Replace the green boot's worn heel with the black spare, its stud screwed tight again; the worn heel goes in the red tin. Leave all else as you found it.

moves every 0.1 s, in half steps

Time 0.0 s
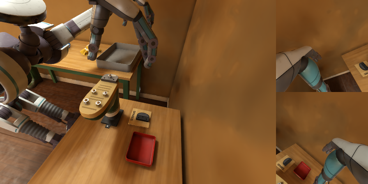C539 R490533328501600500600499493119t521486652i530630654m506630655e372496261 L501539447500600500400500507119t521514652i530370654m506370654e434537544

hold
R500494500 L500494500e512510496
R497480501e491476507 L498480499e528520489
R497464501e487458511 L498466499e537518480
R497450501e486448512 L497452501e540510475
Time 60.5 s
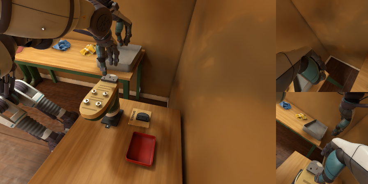C539 R470572385500600500522500598076t521510654i530606655m506606654e409487267 L482561434500600500436500423007t520458653i534433654m509429654e436487522

hold
hold
R501512498
R503526499
R503540499500502500500
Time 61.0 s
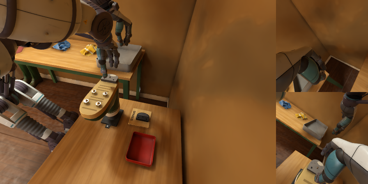C539 R470576385500600500522500598076t521510654i530606655m506606654e410488268 L482561435500600500436500423007t520458653i534433654m509429654e436487522

R504548500
R502546501
R500538500
R498528499
R500520500
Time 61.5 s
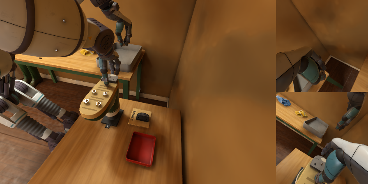C539 R470586385500600500523500597077t521509654i530606655m506606654e414490269 L482561435500600500436500423007t520458653i534433654m509429654e436487522

R500512500
hold
hold
hold
R501504498t500503500i500498500m500498500
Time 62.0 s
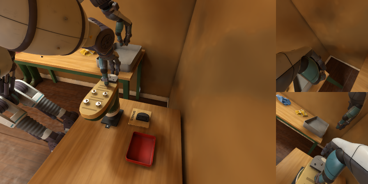C539 R470586385500600499523501597077t521509653i530606655m506606654e415489270 L482561435500600500436500423007t520458653i534433654m509429654e436487522

R499498497t500506500i500495500m500495500
Rt500509500i500492500m500492500
R500498500t500512500i500490500m500490500
Rt500511500i500489500m500489500
Rt500510500i500489500m500488500
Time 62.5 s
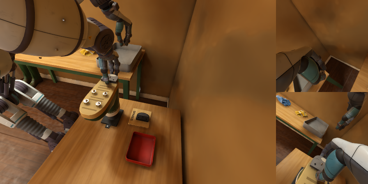C539 R470585385500600500523500597056t521519654i530595655m506595654e414490269 L482561435500600500436500423007t520458653i534433654m509429654e436487522

Rt500510500i500500499m500495500
Rt500501500i500498500m500500499
R501498498t501508498i500494499m500499499
R501494498t501514497i500489498m500496498
R500484500t501515497i500488498m500495499
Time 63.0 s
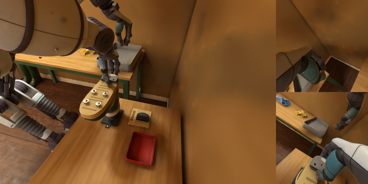C539 R471585385500600500523500597050t522523653i530593654m506592654e414490269 L482561435500600500436500423007t520458653i534433654m509429654e436487522

R500472500t501517498i500486498m500492499 Lt503486496
R500466500t501516497
R501466498e487486502
R504460493t501517497e483488497
R514454485
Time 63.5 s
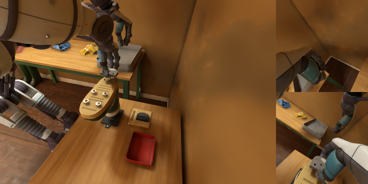C539 R471575384500600500523500597048t521522653i530591655m506590654e411488268 L482561435500600500436500423007t521458653i534433654m509429654e436487522

R533460461
R551476435
R563494419
R567506416500498500500
R565522418
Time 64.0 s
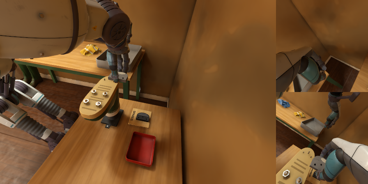C539 R485571366500600501522499598048t521522653i530591655m506590654e408497260 L482561434500600500436500423007t521458653i534433654m509429654e436487522

R561534422
R558548427
R552562433
R546576439498498499500
R541584448
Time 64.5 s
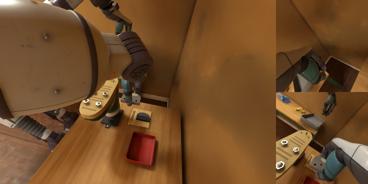C539 R499587347500600501521499598048t521522653i530591655m506590654e410509255 L482561435500600500436500423007t521458653i534433654m509429654e436487522

R536590456
R531594460
R530596462
R529596464e524540503
R526596464
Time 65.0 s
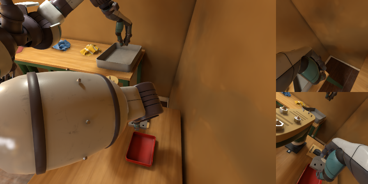C539 R507610338500600500521500598048t521522653i530591655m506590654e416521254 L482561435500600500436500423007t521458653i534433654m509429654e436487522

R527596467
R524592468500498500500
R522580471
R518558478
R510536487
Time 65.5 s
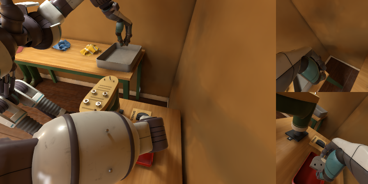C539 R513633330499600500520500598048t521522653i530591655m506590654e422533255 L483561435500600500436500423007t521458653i534433654m509429654e436487522

R503516495
L497500501
hold
hold
R502510492
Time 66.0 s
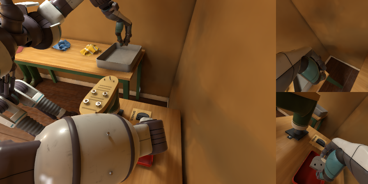C539 R514634329500600500520500598048t521522653i530591655m506590654e422534256 L482561435500600500436500423007t521458653i534433654m509429654e436487522

R503524483500502500500
R502544480
R503556483
R502556489
R502546497
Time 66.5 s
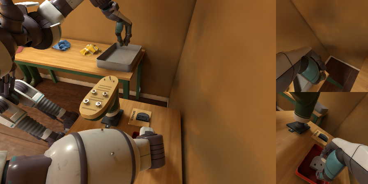C539 R514647325499600500521500598048t521522653i530591655m506590654e424541256 L482561435500600500436500423007t521458653i534433654m509429654e436487522

R500534500
R500524500
R500512500
hold
hold
Rt502513498i499491498m500496498
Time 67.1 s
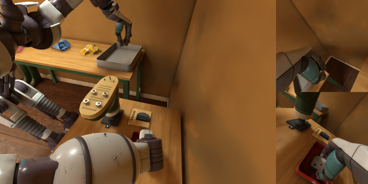C539 R514651325500600500521500598048t521522653i530591655m506590654e425544256 L482561435500600500436500423007t521458653i534433654m509429654e436487522

Rt501504500i500497500m500499500
Rt500499500i500501500m500501500
hold
Ri500501500m500501500
Rt500500499i500501500m500501500
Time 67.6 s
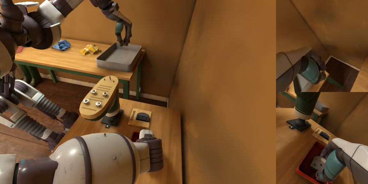C539 R514651325500600500521500598052t521519653i530592655m506591655e425544256 L482561435500600500436500423007t521458653i534433654m509429654e436487522

Rt500498500i500503500m500503500
Rt500494500i500509500m500510500
Rt500494500i500510500m500511500
Rt500497500i500509500m500510500 Lt501485496i498509497m500506498
Rt500501500i500505500m500506500
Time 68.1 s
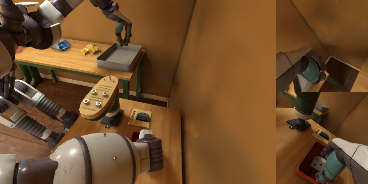C539 R514651325500600500521500598067t521514653i530601655m506601654e425544256 L482561435500600500436500423007t521458653i534433654m509429654e436487522

Ri500499500
Ri500497500
Rm501500500
Ri500498500
Rm500498500
Ri499498500
R500500500m500497500
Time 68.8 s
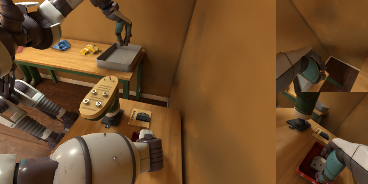C539 R514651325500600500521500598066t521516653i530601655m506603654e425544256 L482561435500600500436500423006t520457653i534433655m509428655e436487522

R501496498
R501484498i500499500m500498500
R500468500e494476499 Lt503486496e500500500
R499448502i501501500
R501434505
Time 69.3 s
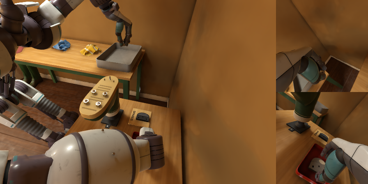C539 R514646325500600500521500598064t521516653i529599655m506601654e424539256 L482561435500600500436500423006t520457653i534433655m509428655e436487522

R501434529i500501500
R502444559
R502468585
R502494597500502500500
R501508603
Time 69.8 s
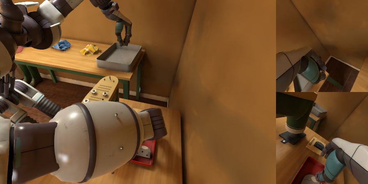C539 R515634341500600500522500598065t521516653i530600655m506601654e428532261 L482561435500600500436500423007t520458653i534433655m509428655e436487522

R503508604
R503506604e550500549
R501508603e547500549
R501508596e545498550
R501506587e539504544
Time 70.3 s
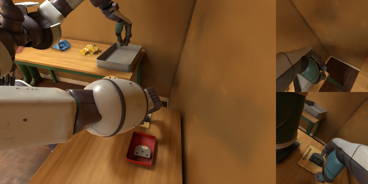C539 R515636368500600500522500598065t521516653i530600655m506601654e441530274 L482561435500600501436500423007t520458653i534433655m509428655e436487522

R501504564e526516527
R500502539e516512516
R500500516e506506506
Re502504501
Lt504486496m500507497
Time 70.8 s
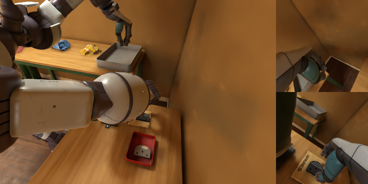C539 R516636378500600500522500598065t521516653i530600655m506601654e445532279 L482561435500600500436500423007t520458653i534433655m509428655e436487522

hold
R500502500t500498500i500502500m500502500
R501512498t500495500i500505500m500505500
R499522497t500494500i500506500m500505500
R499538497i500504500m500504500
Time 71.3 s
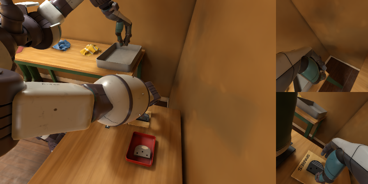C539 R516639378500600500522500598072t521512653i530604655m506605654e446533278 L482561435500600500436500423007t521458653i534433655m509429655e436487522

R500546496
R499546497
R501536498
R500528500
R500520500
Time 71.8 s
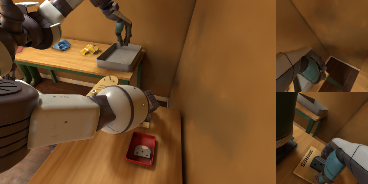C539 R516649377500600500522500598076t521510653i530606655m506606654e447540279 L482561435500600500436500423007t521458653i534432655m509429655e436487522

R499512502
hold
hold
Rt500505500i500497500m500497500
R501502498t500509500i500493500m500493500
Rt500512500i500490500m500490500
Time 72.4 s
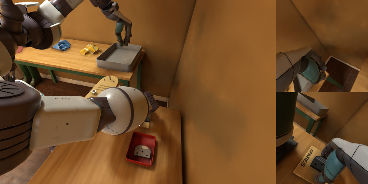C539 R516650378500600501522499598071t521513653i530604655m506603654e447541279 L482561435500600500436500423007t521458653i534433655m509429655e436487522

Rt500512500i500488500m500489500
R498502499t500511500i500488500m500489500
Rt500509500i500495500m500495500
Rt500498500i500499500m500501500
Rt501505499i500496499m500500499
R500500500t501511498i500491498m500496499
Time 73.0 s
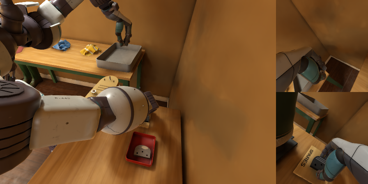C539 R516650378500600500522500598052t521522653i530594655m506594654e447541279 L482561435500600500436500423007t521458653i534433655m509429655e436487522

R500494500t502517497i500488498m500494499
R500478500i500489498
R500458500t501517497i500487498m500494499
R497434501m500494499
R495412501
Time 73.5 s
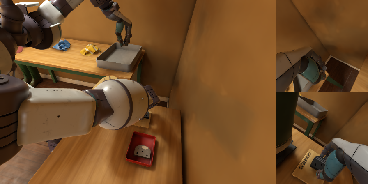C539 R516642378500600500522500598049t521523653i530592654m506592654e446536278 L482561435500600500436500423007t521458653i534432655m509429655e436487522

R491398499
R488390500e476432490
R487388502499502502500e473444486
R485386505e472462481
R485388502e471460483
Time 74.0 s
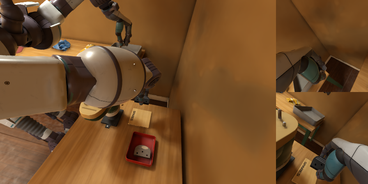C539 R512610378500600500523500597048t521523653i530592654m506592654e439522274 L482561435500600500436500423007t521458653i534432655m509429655e436487523

R486386501
R486386503
R484388504
R474390505
R456398507
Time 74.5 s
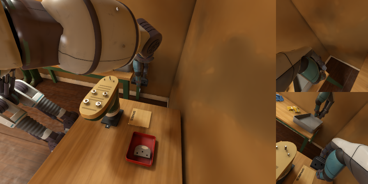C539 R506581379500600500523500597048t521523653i530592654m506591654e431508271 L482561435500600500436500423007t521458653i534432655m509429655e436487522

R433418511
R412442515
R397470515
R392490517
R396504514
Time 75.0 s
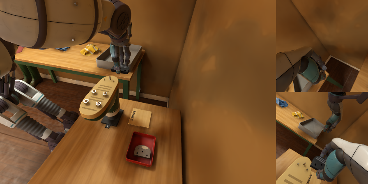C539 R484570383501600500523500597048t521523653i530592654m506591654e418499265 L482561435500600500436500423007t521458653i534432655m509429655e436487523

R408510513
R439518508
R471522506
R492518502
hold
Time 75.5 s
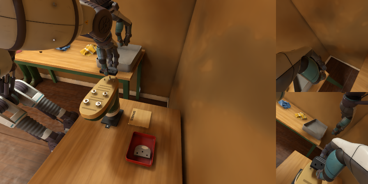C539 R470574385500600500523500597048t521523653i530592654m506591654e413497263 L482561435500600500436500423007t521458653i534432655m509429655e436487522

hold
hold
hold
hold
R502506501
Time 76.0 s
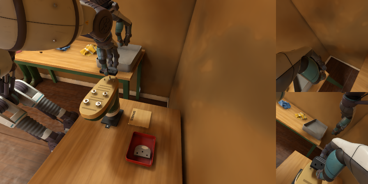C539 R470574385500600500523500597048t521523653i530592654m506591654e413497263 L482561435500600500436500423007t521458653i534432655m509429655e436487522

R502510501
R499518502
R499520502
R499520502
R500518500t502517497
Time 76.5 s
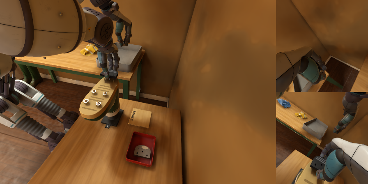C539 R470579385500600500523500597048t521523653i530592654m506591654e415498263 L482561435500600500436500423007t521458653i534432655m509429655e436487522

R498516499
R498512499
R500506500
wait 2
R500500500
hold
R500502500
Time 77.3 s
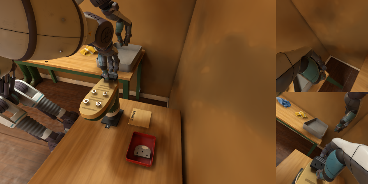C539 R470581385500600500523500597048t521523653i530592654m506591654e415499263 L482561435500600500436500423007t521458653i534432655m509429655e436487522

R500504500
R500510500
R500512500
R500514500
R500514500
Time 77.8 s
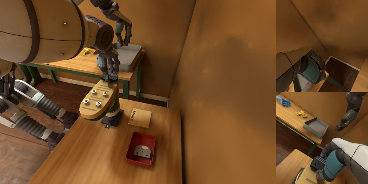C539 R470584385500600500523500597048t521523653i530592654m506591654e416500263 L482561435500600500436500423007t521458653i534432655m509429655e436487522

R500512500
R500506500
hold
hold
Rt501509499i500494499m500497499 Lt502486495
R500502500t500499500i500499500m500499500
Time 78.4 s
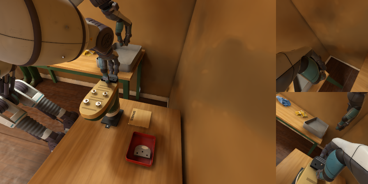C539 R470585385500600500523500597049t521523653i530592654m506591654e416500264 L482561435500600500436500423007t521458653i534432655m509429655e436487522

Ri500501500m500501500
hold
Rt500501500i500501500m500502500
Rt500500499i500501500
Rt500496500i500505500m500506500
Rt500492500i500510500m500509500
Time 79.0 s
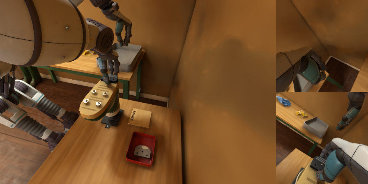C539 R470585385500600500523500597055t521519653i530595655m506594654e416500264 L482561435500600500436500423007t521458652i534433655m509429655e436487522

Rt500490500i500511500m500510500
Rt500494500i500506500
Rt500498500
hold
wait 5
R500496500
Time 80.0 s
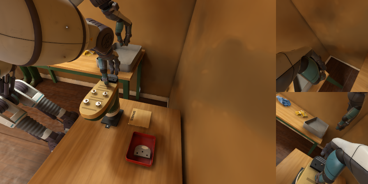C539 R470585385500600500523500597073t521512653i530605655m506604654e416500264 L482561435500600500436500423007t521458652i534433655m509429655e436487522

R500486500
R500474500
R498456496
R497436489
R493434465
